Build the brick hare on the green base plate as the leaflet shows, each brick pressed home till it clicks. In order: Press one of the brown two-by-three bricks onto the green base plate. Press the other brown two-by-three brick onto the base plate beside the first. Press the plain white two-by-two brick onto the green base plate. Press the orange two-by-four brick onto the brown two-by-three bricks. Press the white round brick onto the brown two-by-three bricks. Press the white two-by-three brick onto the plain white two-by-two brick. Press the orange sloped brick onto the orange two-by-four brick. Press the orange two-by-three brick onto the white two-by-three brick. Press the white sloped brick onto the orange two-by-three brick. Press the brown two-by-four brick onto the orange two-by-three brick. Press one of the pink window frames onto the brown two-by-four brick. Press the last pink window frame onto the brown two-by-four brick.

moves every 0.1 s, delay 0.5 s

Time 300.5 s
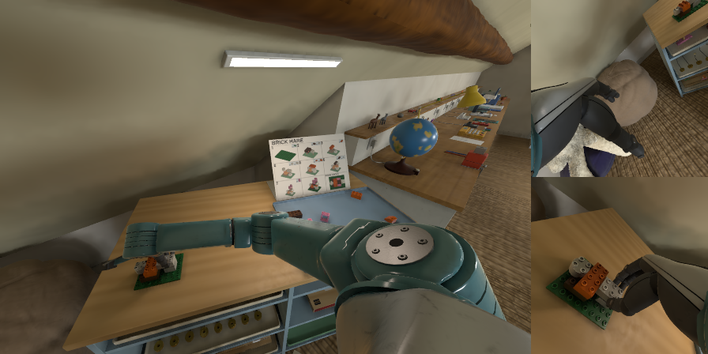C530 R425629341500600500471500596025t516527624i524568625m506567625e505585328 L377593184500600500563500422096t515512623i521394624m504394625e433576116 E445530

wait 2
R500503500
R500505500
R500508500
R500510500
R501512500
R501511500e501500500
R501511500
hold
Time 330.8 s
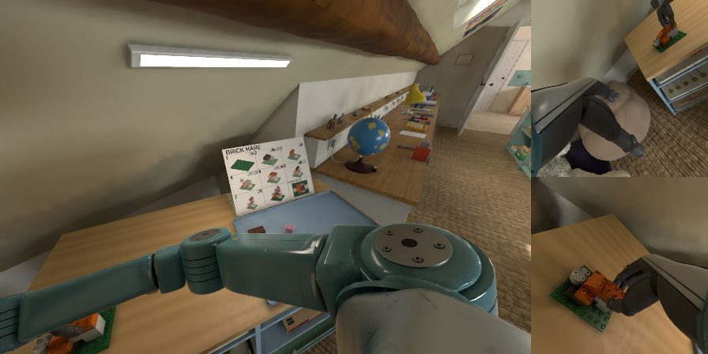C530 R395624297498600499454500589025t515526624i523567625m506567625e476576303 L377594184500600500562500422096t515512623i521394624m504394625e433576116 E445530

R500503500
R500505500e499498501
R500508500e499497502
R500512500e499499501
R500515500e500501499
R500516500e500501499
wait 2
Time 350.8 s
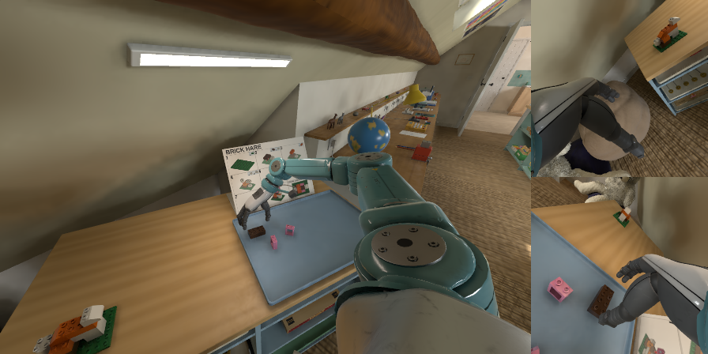C530 R493625377499600499408499460078t515500624i524593625m507593626e563555344 L377593184500600500562500422096t515512623i521394624m504394625e433575116 E445530

R501513500t500507501i500497501m500497500
R501518500t500502500i500498500m500498500
R500517500t500505500i500498500m500498499
R500514500t500512500i499494500m500494499
R500510500t500500499i500501500m500499500
Rt500496500i500501500
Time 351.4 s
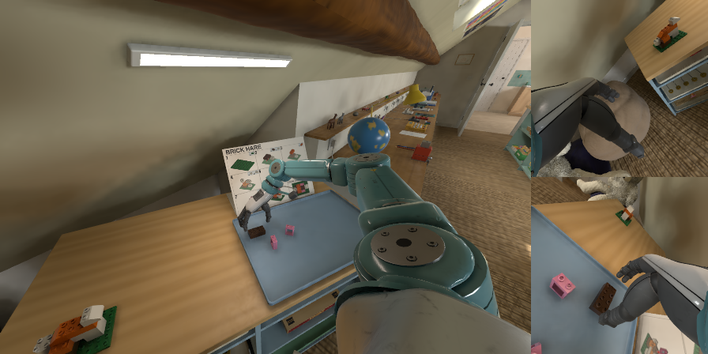C530 R493627377500600500409500459078t515500624i524593625m507593626e563555345 L377593184500600500562500422096t515512623i521394624m504394625e433575116 E445530

R499502500t500493500
Rm500501500
hold
hold
Rt500504500i500497500m500495500
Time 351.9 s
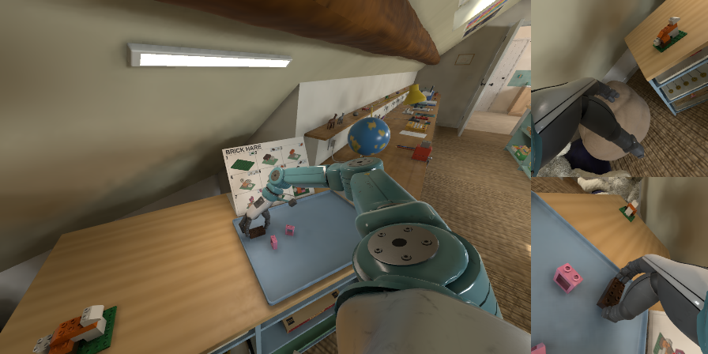C530 R493634377500600500409500459063t515510625i524588626m507588625e561558345 L377593184500600500562500422096t515512623i521394624m504394625e433575116 E445530

hold
Ri500497500m500495500
Rt500504500i500497500m500495500
Ri500497500m500495500
Rt500499500i500497500m500499500
Ri500496500
hold
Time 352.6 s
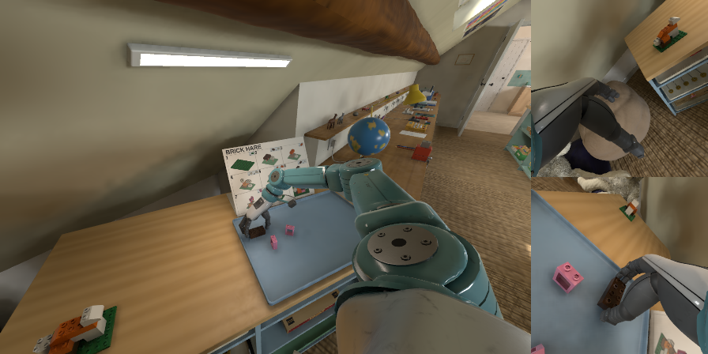C530 R493635377500600500409500459066t515506625i524588626m507586625e560559345 L377593184500600500563500422096t515512623i521394624m504394625e433575116 E445530

Rt500499500i500496500
Ri500500499
Rt501513500i500495500m500493499
Rt502528497i499489499m499487497
Rt502536494i499484498m499484496
Rt502534494i498484498
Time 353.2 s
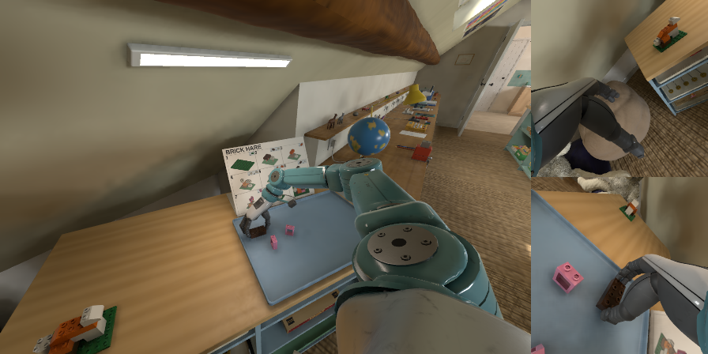C530 R493635377500600500409500459063t515506625i524583626m507583625e560559345 L377593184500600500563500422096t515512623i521394624m504394625e433575116 E445530

Rt502535493i498481497m500482496
hold
Ri499481497
hold
hold
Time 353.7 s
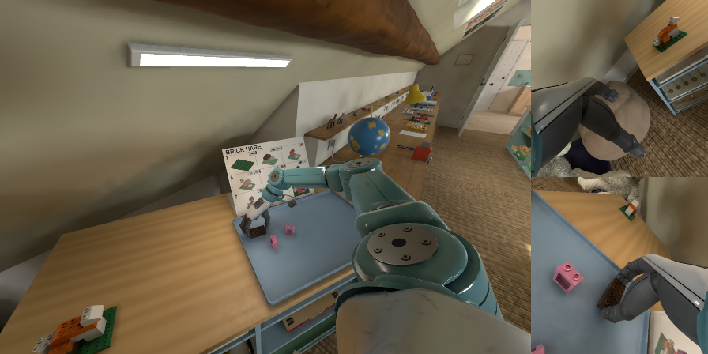C530 R493635377500600500409500459058t516509625i524582626m506582625e560559345 L377593184500600500563500422096t515512623i521394624m504394625e433575116 E445530

R500493500
R500485500
R499474499500501500500
R495467496500502500500
R484467487499507500500
R472474478499512500500e506487499
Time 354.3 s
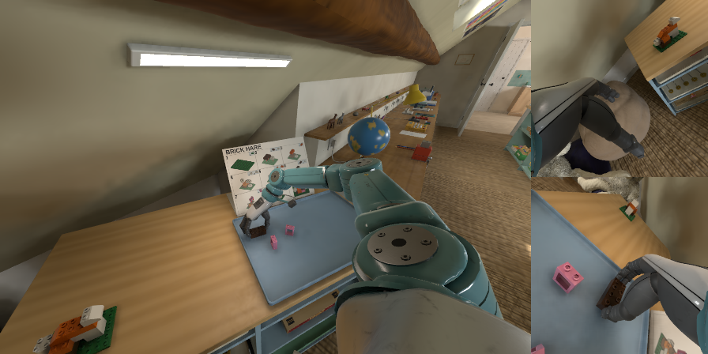C530 R493635377500600500409500459057t515509625i524582625m507581625e560559345 L377593184500600500562500422096t515512623i521394624m504394625e433575116 E445530

R460483468500517500500
R452489462500521500500
R449492458499522500500
R448492458499523500500
R448491458499523500500
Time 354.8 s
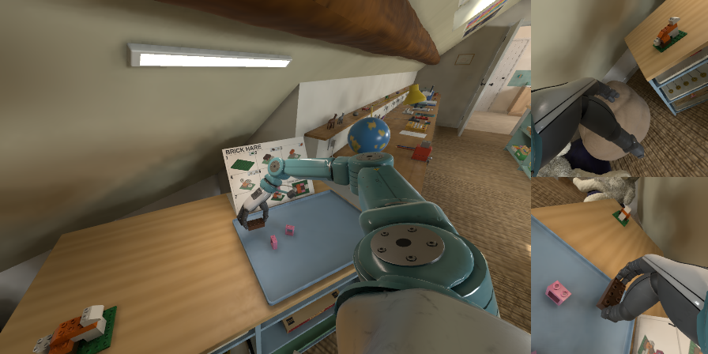C530 R490622375500600500407500463057t515509625i524582625m507581625e564554344 L377593184500600500563500422096t515512623i521394624m504394625e433575116 E445530

R447492458500523501500
R448492459500523501500
R448492459500524501500e442509503
R448491460500524501500
R447491459500523500500
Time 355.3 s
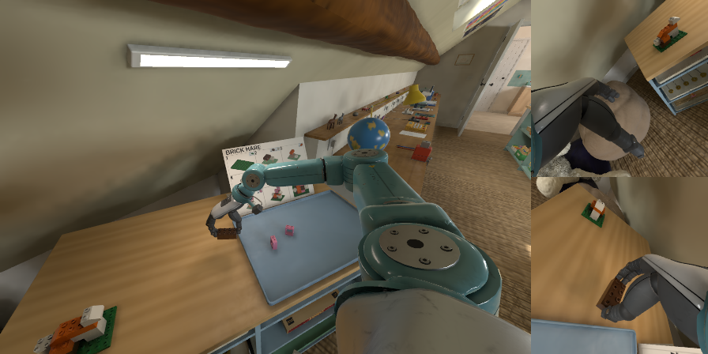C530 R467616355501600500400501497057t515509625i524582625m507581625e559553346 L377594184500600500563500422096t515512623i521394624m504394625e433576116 E445530

R448492459499523500500
R448493458499523501500
R448494458500523501500e427502465
R448495458500523500500
R448497458500522500500
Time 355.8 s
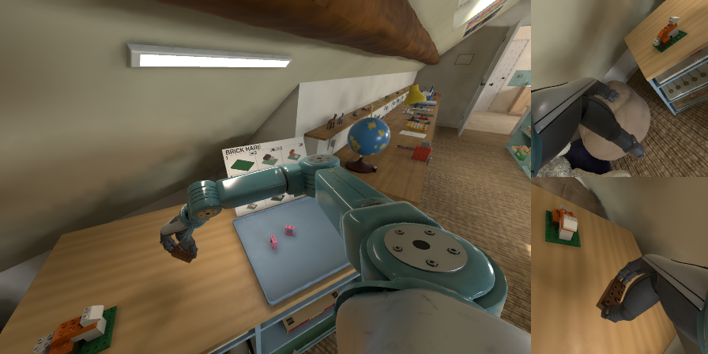C530 R440612333500600499407501537057t515509625i524582625m507581625e532558348 L377593184500600500563500422096t515512623i521394624m504394625e433575116 E445530

R451500459500521500500
R460505466500517501500
R471510475500512501500
R484512487500507501500
R493511495
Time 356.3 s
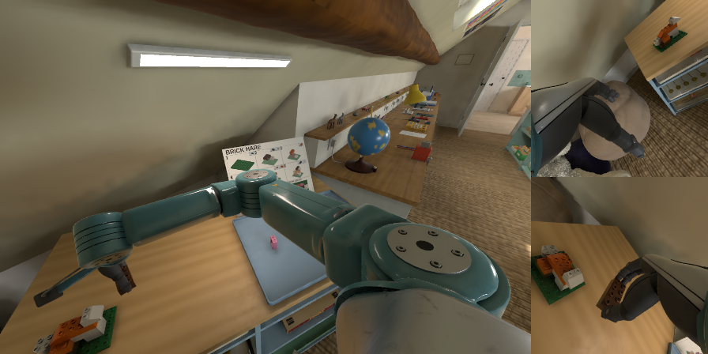C530 R410608310500600498433502575057t515509625i524582625m507581625e487561326 L377593184500600500563500422096t515512623i521394624m504394625e433575116 E445530

hold
hold
R500500500
hold
hold
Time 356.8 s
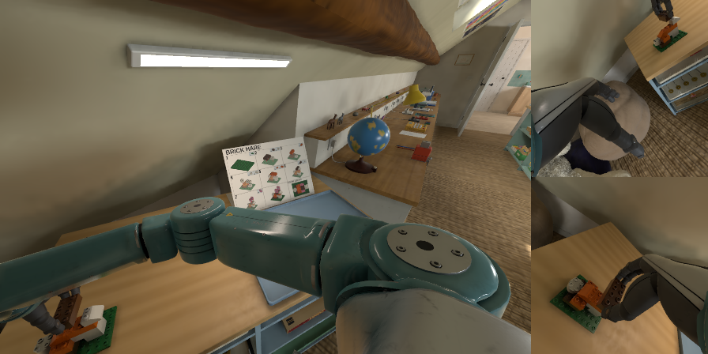C530 R394611297500600498452501588057t515509625i524582625m507581625e473562307 L377594184500600500563500422096t515512623i521394624m504394625e433575116 E445530

R500507500501500499500
R499513500t501535492
R499514500e499502496
R500511501e500501499
R501507501
R502506501
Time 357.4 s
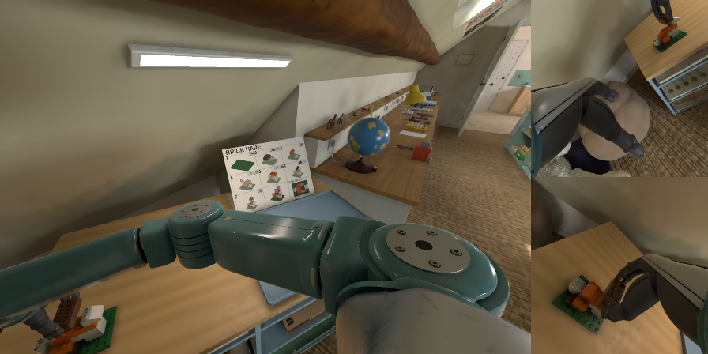C530 R394613297499600498453501588057t515509625i524582625m507581625e473563307 L377594184500600500563500422096t515512623i521394624m504394625e433576116 E445530

R501504501
R500503500
R500502500
hold
hold
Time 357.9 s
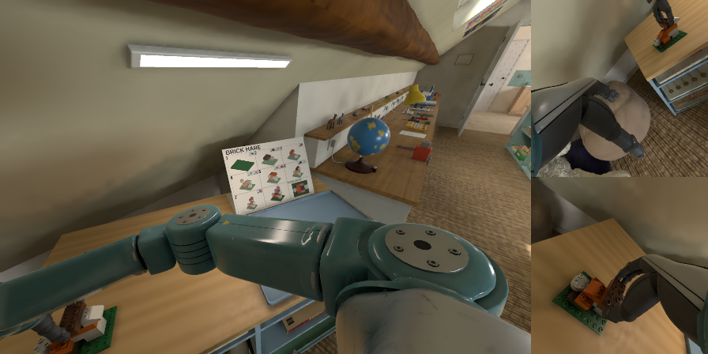C530 R394619297500600499453501588057t514509624i524581625m507581625e473565305 L377594184500600500562500422096t515512623i521394624m504394625e433576116 E445530

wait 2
R500500500500502500500t503535493
R500500499
R500500499500502500500
R500501500
R500503500
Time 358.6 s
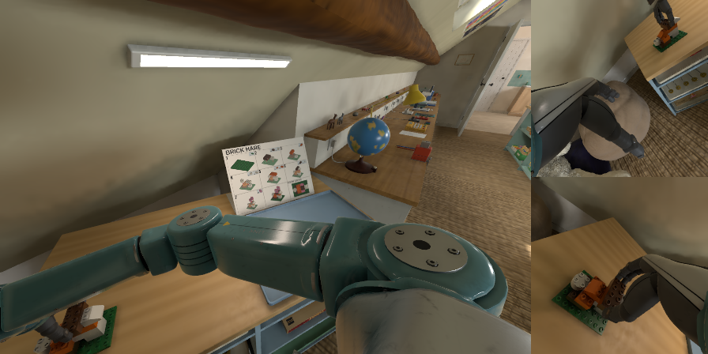C530 R394620297500600499453501588057t514509624i524581625m507581625e473565306 L377594184500600500563500422096t515512623i521394624m504394625e433576116 E445530

R500504500
R500506500
R500509500
R500511500
R500511500t504535493
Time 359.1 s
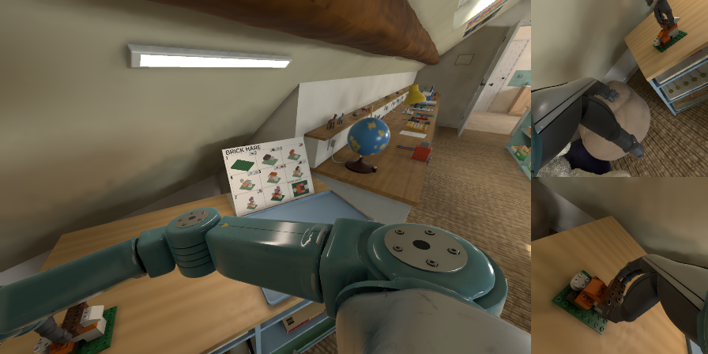C530 R394620297500600499455501589057t514509624i524581625m507581625e472565305 L377594184500600500563500422096t515512623i521394624m504394625e433576116 E445530

hold
hold
R500507499
R501504499
R501503499
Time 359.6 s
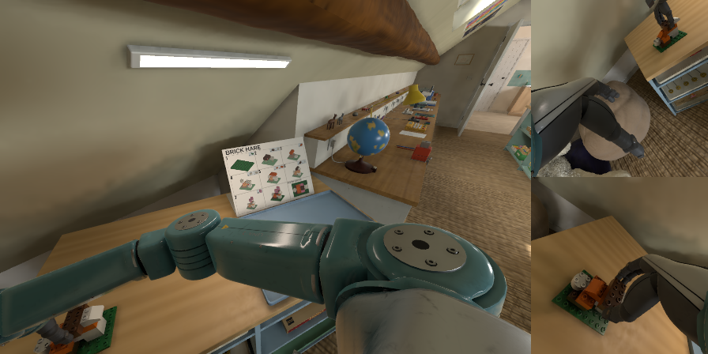C530 R393621297499600499455500589057t514509624i524581625m507581625e472566304 L376594185500600500562500422096t515512623i521394624m504394625e433576116 E445530

R500501500
hold
hold
R500501499t501518498i499491499m500491498
Rt501500500i500499500m500499500
R500500499t500499500i500501500m500501500
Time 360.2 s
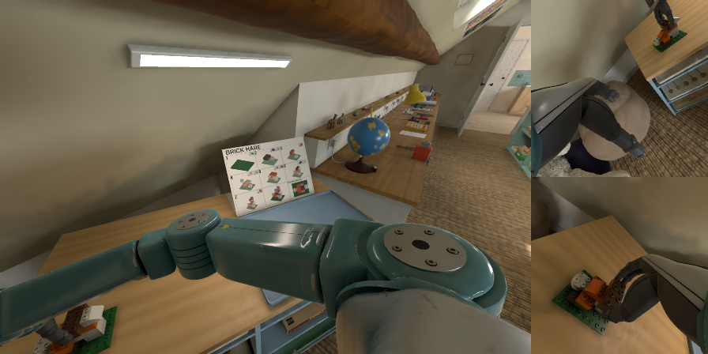C530 R394621297500600499455501589057t514509624i524581625m507581625e473566304 L377594184500600500563500422096t515512623i521394624m504394625e433576116 E445530

R500498500t500499500i500502500m500502500
R500491500t500499500i500502500m500502500
R500484500t500499500i500503500m500503500
R500479500t500494500i500508500m500508500
R500480500t501495500e498485505
R500487501t501497500e498487504
Rt501500500
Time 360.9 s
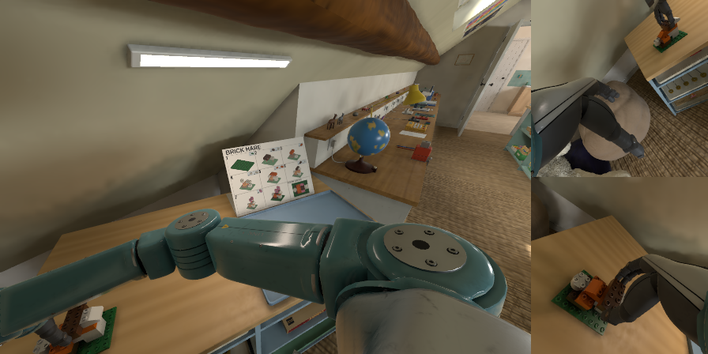C530 R394620297500600499455501589063t514505624i524583625m507583625e473566304 L377594184500600500562500422096t515512623i521394624m504394625e433576116 E445530

Rt500501500
R500500500
hold
R504500503500499500500t500507500i500494500m499494500
R511500510t500513500i500488500m499489500
